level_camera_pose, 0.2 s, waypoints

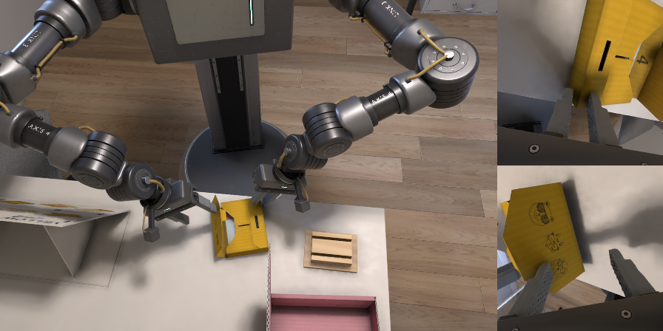R -163 840 378, 48 88 6, -87 48 -11, 70. L -16 868 424, -45 89 -7, -88 -46 -12, 19. Base. Camera 905, -5 86 51, 100 5 0
R459710344548588506413548489070 L496717356455589493412454488019 B500500500

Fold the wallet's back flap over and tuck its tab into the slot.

R466711345548588506413548489070 L496718356455589493412455487019
